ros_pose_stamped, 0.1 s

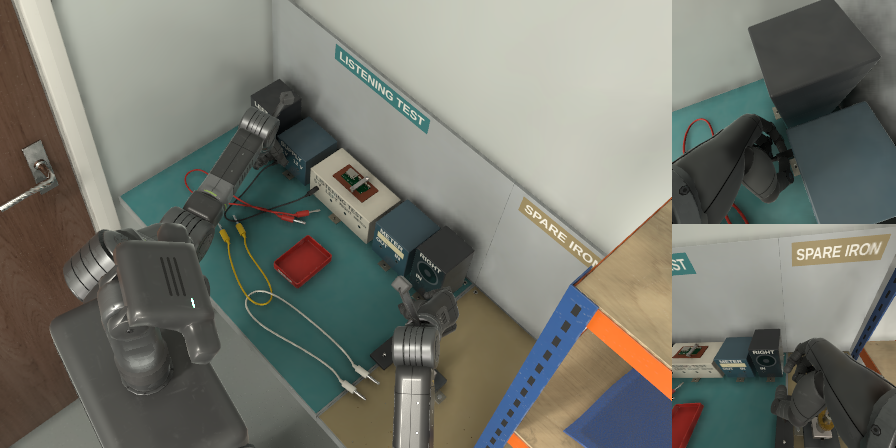R 513 37 1000, 6 64 -77, 100 -9 0, 10, tips 18 29 107, 18 65 108, 6 43 74, -10 40 66, -22 39 60. L 514 573 834, 41 -31 -86, 22 -88 42, 0, tips 17 -36 106, 20 -56 108, 7 -45 63, -10 -43 56, -22 -42 51. Base. Camera -63 -465 2311, 34 46 -82, 85 -53 5
right_pose: {position: {x: 0.5135, y: 0.0373, z: 0.9998}, orientation: {x: -0.696, y: -0.632, z: -0.251, w: 0.231}}
right_gripper: {position: 0.0102}
right_thumb: {thumb_x: 0.0177, thumb_y: 0.0288, thumb_z: 0.1067}
right_index: {index_x: 0.0179, index_y: 0.0645, index_z: 0.1080}
right_middle: {middle_x: 0.0063, middle_y: 0.0433, middle_z: 0.0742}
right_ring: {ring_x: -0.0100, ring_y: 0.0404, ring_z: 0.0659}
right_little: {little_x: -0.0217, little_y: 0.0391, little_z: 0.0597}
left_pose: {position: {x: 0.5139, y: 0.5728, z: 0.8343}, orientation: {x: 0.951, y: 0.152, z: 0.186, w: 0.193}}
left_gripper: {position: 0.0000}
left_thumb: {thumb_x: 0.0168, thumb_y: -0.0358, thumb_z: 0.1055}
left_index: {index_x: 0.0197, index_y: -0.0560, index_z: 0.1080}
left_middle: {middle_x: 0.0067, middle_y: -0.0451, middle_z: 0.0626}
left_ring: {ring_x: -0.0099, ring_y: -0.0431, ring_z: 0.0560}
left_little: {little_x: -0.0218, little_y: -0.0418, little_z: 0.0507}
base: {forward: 0.0000, left: 0.0000, turn_left: 0.000}

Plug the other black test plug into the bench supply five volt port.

right_pose: {position: {x: 0.5132, y: 0.0372, z: 1.0000}, orientation: {x: -0.695, y: -0.632, z: -0.251, w: 0.231}}
right_gripper: {position: 0.0105}
right_thumb: {thumb_x: 0.0177, thumb_y: 0.0283, thumb_z: 0.1062}
right_index: {index_x: 0.0179, index_y: 0.0646, index_z: 0.1080}
right_middle: {middle_x: 0.0061, middle_y: 0.0434, middle_z: 0.0749}
right_ring: {ring_x: -0.0101, ring_y: 0.0408, ring_z: 0.0659}
right_little: {little_x: -0.0211, little_y: 0.0391, little_z: 0.0603}
left_pose: {position: {x: 0.5144, y: 0.5722, z: 0.8339}, orientation: {x: 0.951, y: 0.152, z: 0.187, w: 0.193}}
left_gripper: {position: 0.0004}
left_thumb: {thumb_x: 0.0168, thumb_y: -0.0347, thumb_z: 0.1055}
left_index: {index_x: 0.0197, index_y: -0.0570, index_z: 0.1080}
left_middle: {middle_x: 0.0067, middle_y: -0.0451, middle_z: 0.0627}
left_ring: {ring_x: -0.0100, ring_y: -0.0432, ring_z: 0.0561}
left_little: {little_x: -0.0221, little_y: -0.0417, little_z: 0.0508}
base: {forward: -0.0001, left: 0.0000, turn_left: 0.000}
